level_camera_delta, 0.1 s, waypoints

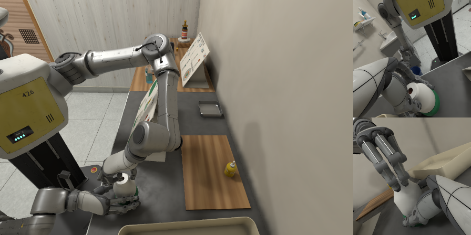R -168 635 305, 65 39 66, 75 -14 -65, 95, tips 12 15 138, 26 123 130, 7 130 132, -15 103 133. L -166 554 304, 0 100 0, 98 0 20, 57, tips 13 -14 134, 25 -86 135, 7 -87 136, -11 -45 67. Camera 668, 3 67 75, 100 -4 0

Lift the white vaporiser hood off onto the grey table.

R502503500500500500486t503521499i500504497m500500500r502484500 L502501498500552500500t500499501i500500500m500500500r500501503
